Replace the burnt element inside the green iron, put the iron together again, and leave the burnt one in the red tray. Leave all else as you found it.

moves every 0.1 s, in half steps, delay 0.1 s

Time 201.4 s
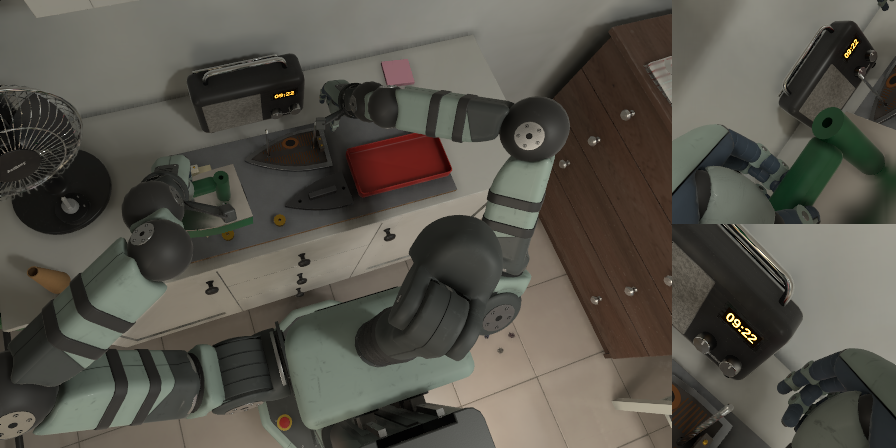C570 R517714386488599497471500596051t512498605i514583606m504540581r490540583e584635332 L456680323500600500518500402018t514475604i515444605m504446605r489448602e425641245

Ri499504499m501498491
Rm501499494
Rr500500497
hold
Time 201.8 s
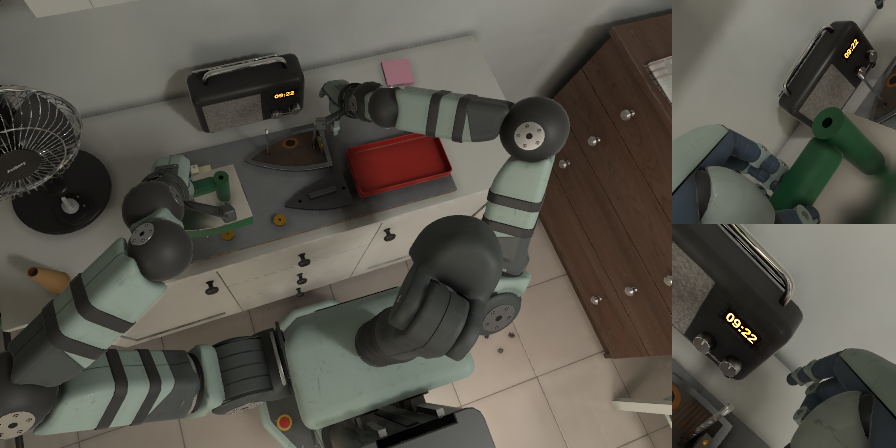C570 R517714386488599497471500596061t513489603i513589604m505536564r491533557e584635332 L456680323500600500518500402018t514475604i515444605m504446605r489448602e425641245

R499508496500502500500t500508501i500496501m500500499
R495524493500504500500t500511501i500493501
R493538492500506500500t500513501i500491501
R493544494t499512500i499490500
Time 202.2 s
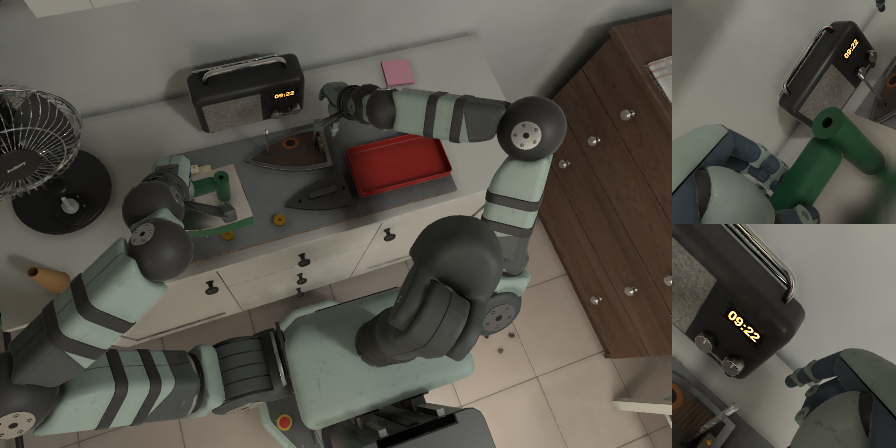C570 R516717385488599497473500596049t513498604i513584605m505537563r491533556e582637334 L456679323500600500518500402018t514475604i515444605m504446605r489448602e425641245

R497544497t499506500i499490500
R501544497501502502500t500505500
R503542497t500502500i500498500
R504540499t501512499i501490500m500500499r500500499
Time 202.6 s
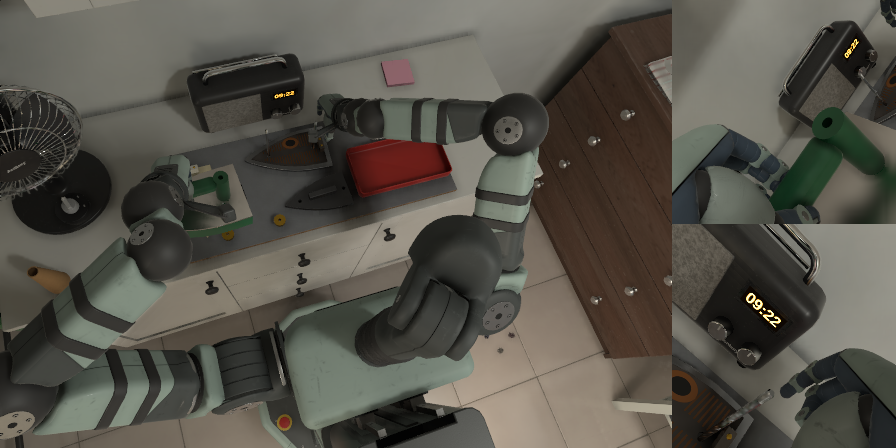C570 R515727385487599497475500597035t513507604i512573605m505537563r491533556e579641337 L456680323500600500519500402018t514475604i515444605m504446605r489448602e425641245

R502542499t500501500i501497500m499500500r501500500
R502542499t500507500i501490500m500500499e491528522
R502542499t500496500i500503500m500500501e493528522
R504542499e493528520
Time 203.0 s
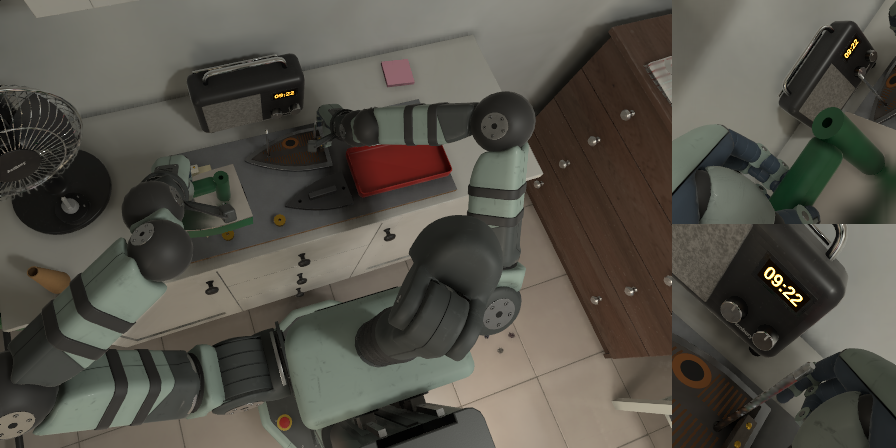C570 R515736385487599497475500597026t513513604i513566605m505537562r492533555e577646342 L456679323500600500519500402018t514475604i515444605m504446605r489448602e425641245

R503540497
R504534499t500498500r499500500
R502524499
R501512497m500500499
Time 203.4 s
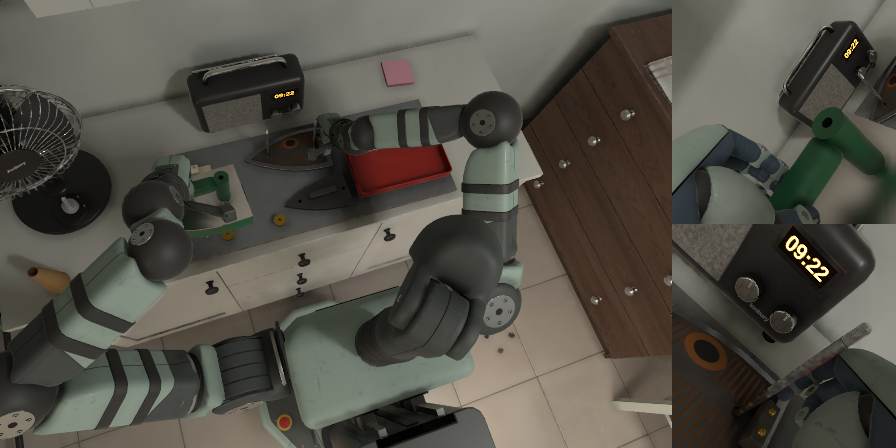C570 R515745385487599497475500597032t513509604i513570605m505537563r492533556e575650344 L456680323500600500518500402018t514475604i515444605m504446605r489448602e425641245

hold
hold
Rt500504500i500496500
Rt500505500i500494500
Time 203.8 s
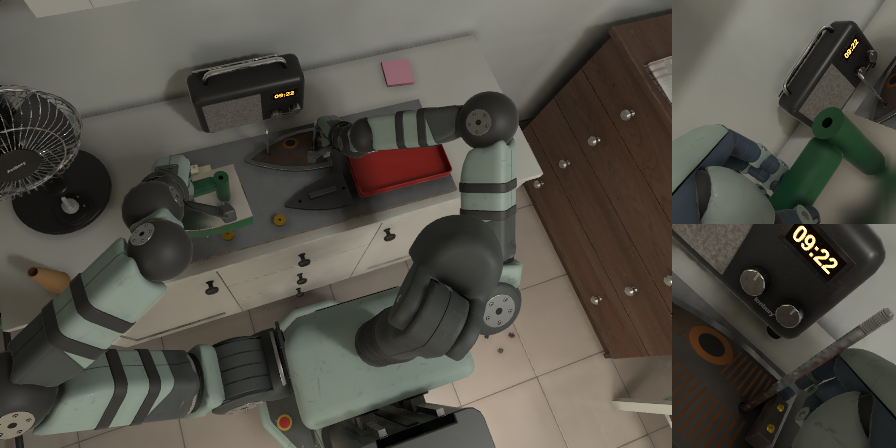C570 R515745384487599497475500597031t513509604i513570605m505537562r491533556e575650344 L456680323500600500518500402018t514475604i515444605m504446605r489448602e425641245

Rt500505500
R502498499t500505500i500495500
Ri500495500
Rt500504500
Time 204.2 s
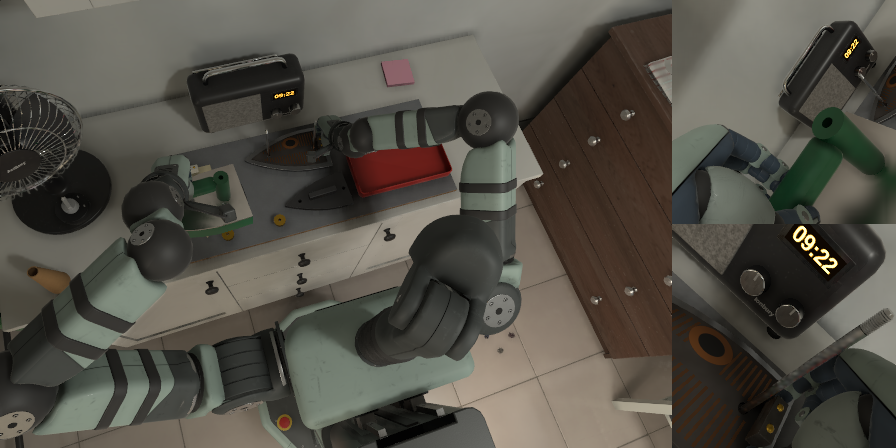C570 R515745385487599497475500597022t513515604i513563605m505537562r491533556e575650344 L456680323500600500519500402018t514475604i515444605m504446605r489448602e425641245

Rt500504500i500496500
Rt500504500i500496500
Rt500506499i500494499
Rt501520495i502480494m500500498r500501498
Rt503533487i505468486m500500497r500500497
Rt504536484i506465483
Rt505537484i507464483m500500497r500500498
Rt504536484r500500498
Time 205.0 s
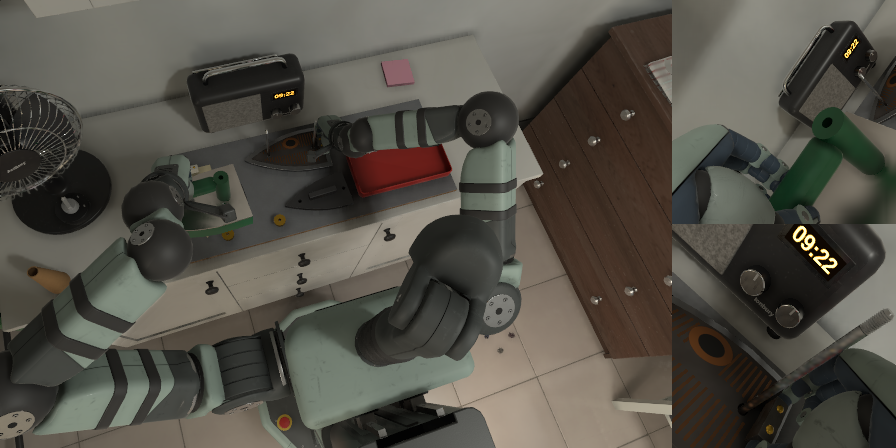C570 R515745385487599497475500597016t513519604i513559605m505536559r491534553e575650344 L456680323500600500518500402018t514475604i515444605m504446605r489448602e425641245

R504498499499500503500m500500497r500500498
R504496499498500507500r500500498
R504494499497500514500
R506492500495500521500i507464482m500500498r500501498
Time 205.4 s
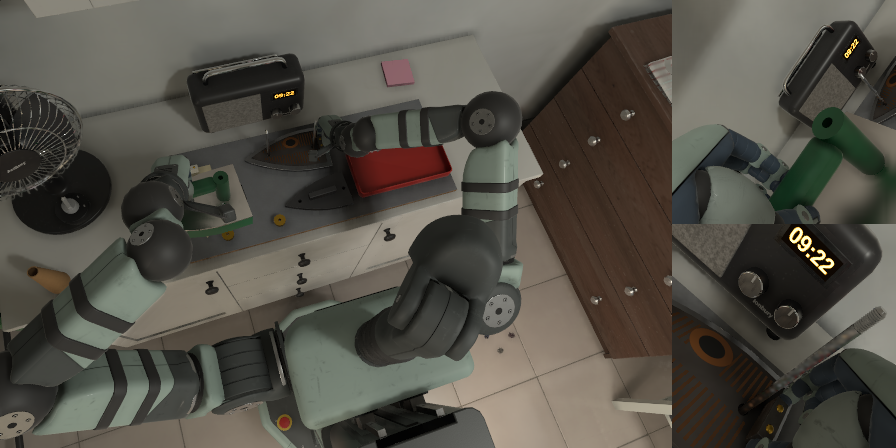C570 R515745385482598496475500597016t513520604i512559605m505537556r491534550e579651345 L456680323500600500518500402018t514475604i515444605m504446605r489448602e425641245

R506488500495500521500
R504484499496500517500
R501478497498500511500m500501498r500501498
R501472497
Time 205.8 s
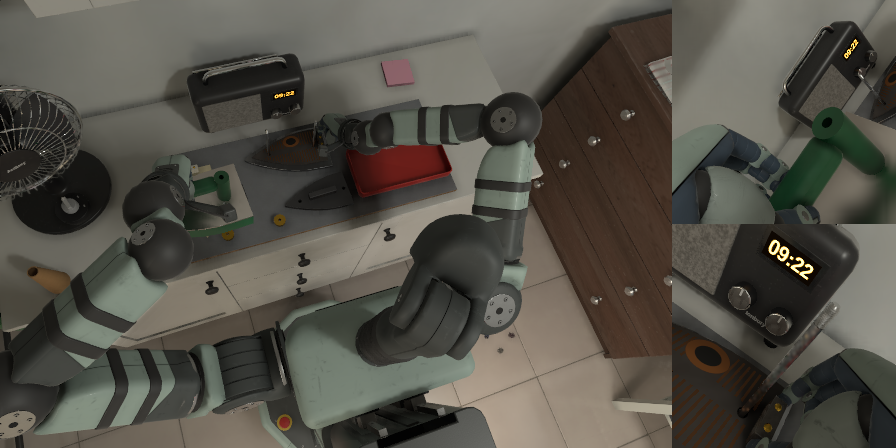C570 R515742385470595493475500597016t513520604i512559605m505537554r491535548e587652345 L456680323500600500518500402018t514475604i515444605m504446605r489448602e425641245

R501476497
hold
R502496499
hold
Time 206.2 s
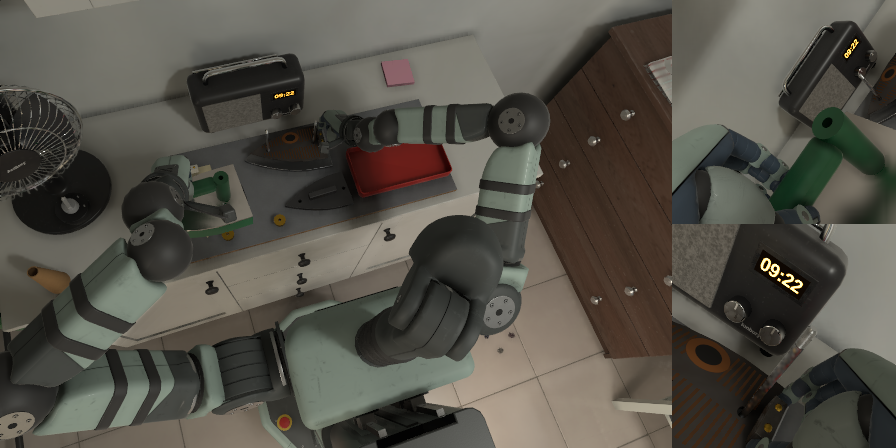C570 R515739384470595493475499597016t513520604i512559605m505538553r491535547e587650344 L456680323500600500518500402018t514475604i515444605m504446605r489448602e425641245

hold
R501482497
R501462497
R501446497
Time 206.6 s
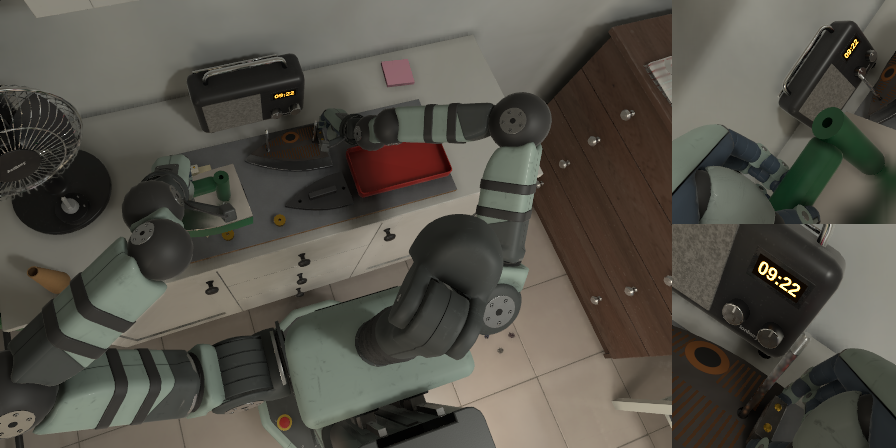C570 R515735385470595493475499597016t513520604i512559605m505538553r491535547e588648343 L456680323500600500519500402018t514475604i515444605m504446605r489448602e425641245

R501438497
R501436497
R501436497
R502434499
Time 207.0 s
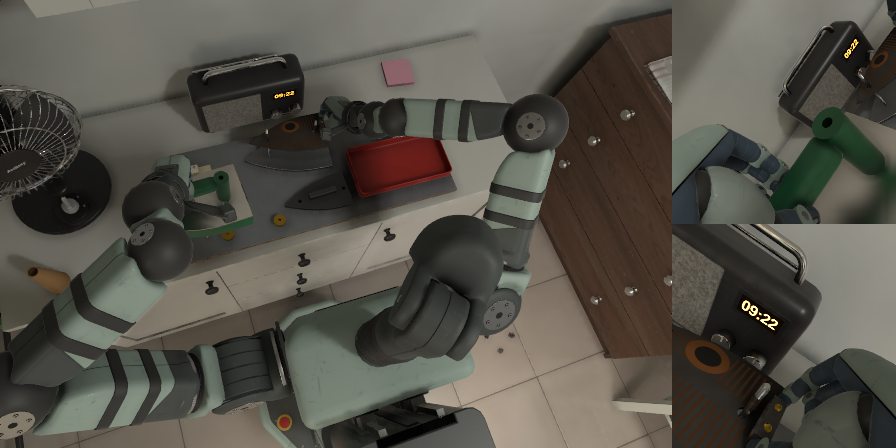C570 R515723384470595493475499597016t513520604i512559605m505538553r491535547e590641338 L456680323500600500518500402018t514475604i515444605m504446605r489448602e425641245

R502436499
R501444497
R501456497
R501474497
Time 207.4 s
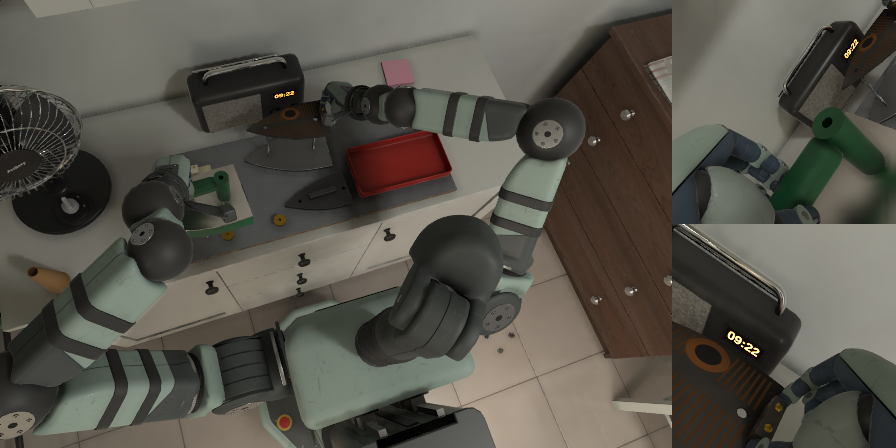C570 R515711384470595493475499597016t512520604i512559605m505538553r491535547e592637333 L456679323500600500518500402018t514475604i515444605m504446605r489448602e425641245

hold
R502498499
hold
R504496499
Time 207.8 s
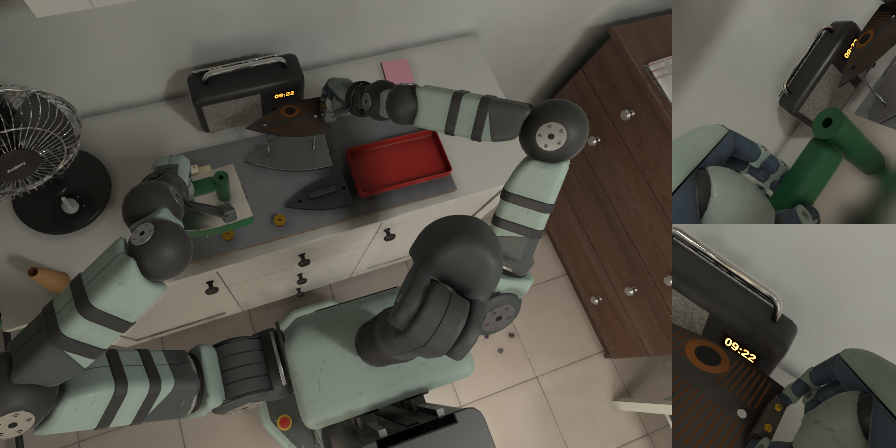C570 R515710385470595493475499597016t512520604i512559605m505538553r491535547e592636332 L456680323500600500519500402018t514475604i515444605m504446605r489448602e425641245

R511486496
R526476495e527500492
R557480491
R584490490500500500500
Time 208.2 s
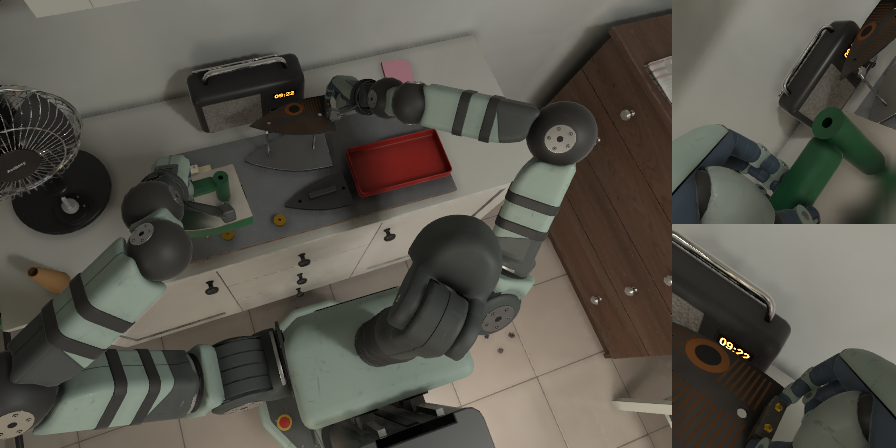C570 R520707384470595493475499597016t512520604i512559605m505538553r491535547e598636330 L455680323501600500519500402018t514475604i515444605m504446605r489448602e425641245

R601496490499498498500
R605498488
R606498488499498498500
R606500488e594538465
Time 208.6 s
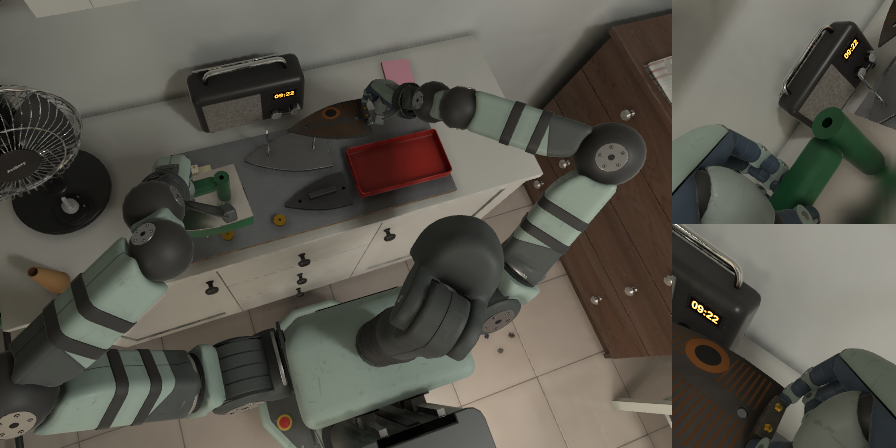C570 R542706382471595493474499597016t512520604i512559605m505538553r491535547e618640323 L456679323500600500518500402018t514475604i515444605m504446605r489448602e425641245

R604500486501498497500e596560470
R602500487500498496500e594582477
R602506487499496496500e587600480
R598516487e574608481
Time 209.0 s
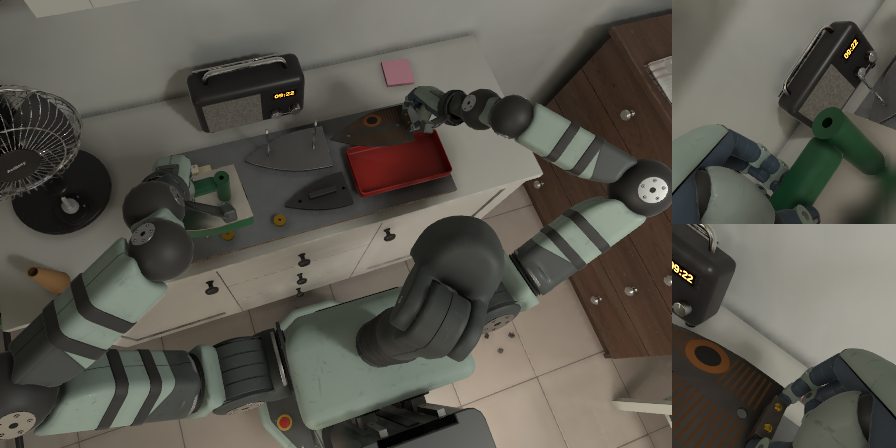C570 R564707379473596493472499596016t512520604i512559605m505538553r491535547e638656317 L456679323500600500518500402018t514475604i515444605m504446605r489448602e425641245

R583542488499498498500e558610484
R564568489e541606489
R539584490
R519584493
